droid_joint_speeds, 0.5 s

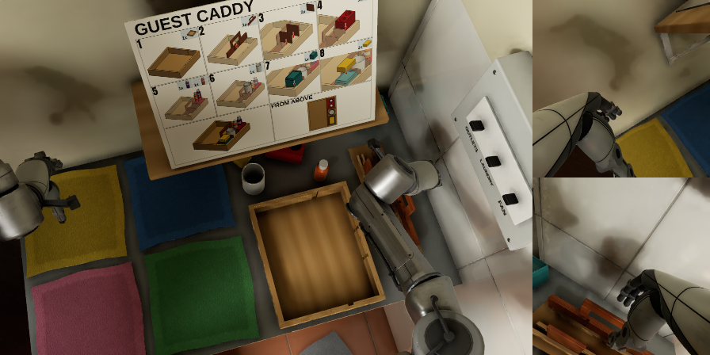R joints 16 90 -41 87 51 -67 114, 488 -807 976, 10 0 -99, -5 -100 0, 55, tips 13 15 134, 24 87 136, 6 86 136, -11 87 131. L joints 112 28 -108 81 -99 54 -96, 674 -53 1100, 0 0 -100, -100 0 0, 104, tips 9 10 133, 25 -112 135, 6 -113 135, -11 -113 131. Torso joints 808. Base. Camera 229 -355 2083, 32 -12 -94, -32 -95 1

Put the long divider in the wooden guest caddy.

[-0.01, -0.06, -0.02, -0.05, -0.06, 0.03, 0.02, 0.69, 0.002, 0.016, 0.000, 0.000, -0.021, 0.000, 0.000, -0.014, 0.000, 0.000, -0.017, 0.000, 0.00, 0.00, 0.00, 0.00, 0.00, 0.00, 0.00, 0.00, 0.000, 0.000, 0.000, 0.000, 0.000, 0.000, 0.000, 0.000, 0.000, 0.000, 0.000, 0.000, 0.000, 0.000, 0.000, 0.000]
